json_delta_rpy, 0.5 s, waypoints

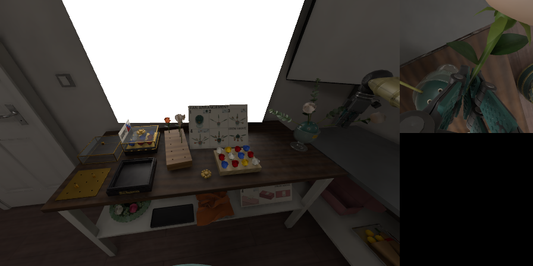R 896 -663 1030, 1 7 -100, -92 40 2, 4. Base. Camera 138 13 1394, 82 13 -55, 16 -99 0

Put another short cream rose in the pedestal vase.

{"arm": {"position": {"x": 30.4, "y": -27.9, "z": -30.0}, "rotation": {"roll": 1.1, "pitch": -1.4, "yaw": -4.1}, "grip": 0.00}}
